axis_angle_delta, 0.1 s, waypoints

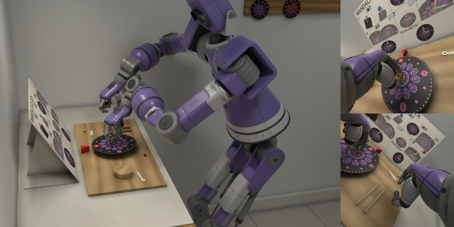R 449 -277 86, 0 0 -100, 97 26 0, 13, tips 17 27 106, 17 67 108, 6 44 74, -10 40 66. L 467 -76 65, 0 0 -100, -91 -42 0, 17, tips 15 -29 124, 24 -62 126, 6 -62 125, -10 -42 56. Base. Camera 727 1611 921, -26 -88 -40, -96 27 3

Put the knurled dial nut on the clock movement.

right position: 0.1 0.0 0.0; rotation: 0.23 0.10 -0.97 0.9; gripper: 1.3; thumb: 0.0 0.0 0.0; index: 0.0 0.0 0.0; middle: 0.0 0.0 0.1; ring: 0.0 0.0 0.1
left position: 0.0 0.0 -0.7; rotation: -0.65 -0.76 -0.01 0.1; gripper: 0.4; thumb: 0.1 -1.1 -0.3; index: -0.1 0.6 -0.2; middle: 0.0 0.5 -0.2; ring: 0.0 0.0 0.0
base: 0.0 0.0 0.0
